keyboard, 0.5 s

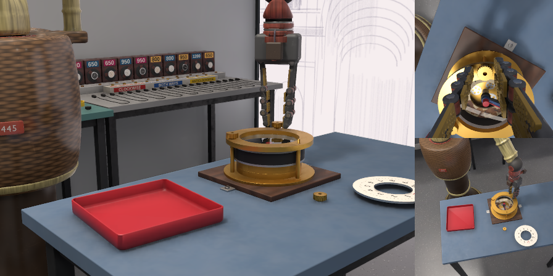R 149 219 1112, 0 100 0, 94 0 -33, 32. Camera 334, 0 23 97, 100 1 0

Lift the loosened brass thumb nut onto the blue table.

> d1 e19 x18
